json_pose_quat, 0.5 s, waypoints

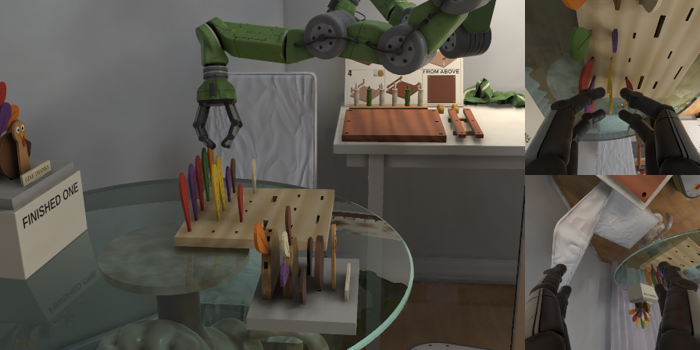R 540 -440 330, 40 39 -83, -69 72 0, 126, tips 18 -74 147, 18 74 147, -18 74 147, -18 -74 147. L 627 181 194, -13 33 -93, -97 -24 6, 20, tips 19 18 147, 18 -18 147, -18 -18 146, -18 17 147. Base. Camera -36 1633 651, 34 -88 -32, -94 -35 -3
{"right": {"position": [0.540, -0.440, 0.330], "rotation": [0.273, -0.356, 0.887, 0.111], "gripper": 0.126, "thumb": [0.018, -0.074, 0.147], "index": [0.018, 0.074, 0.147], "middle": [-0.018, 0.074, 0.147], "ring": [-0.018, -0.074, 0.147]}, "left": {"position": [0.627, 0.181, 0.194], "rotation": [0.089, -0.770, 0.612, 0.158], "gripper": 0.020, "thumb": [0.019, 0.018, 0.147], "index": [0.018, -0.018, 0.147], "middle": [-0.018, -0.018, 0.146], "ring": [-0.018, 0.017, 0.147]}, "base": [0.000, 0.000, 0.000]}

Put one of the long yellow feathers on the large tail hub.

{"left": {"position": [0.631, 0.181, 0.138], "rotation": [0.084, -0.759, 0.626, 0.159], "middle": [-0.018, -0.018, 0.147], "ring": [-0.018, 0.018, 0.147]}}
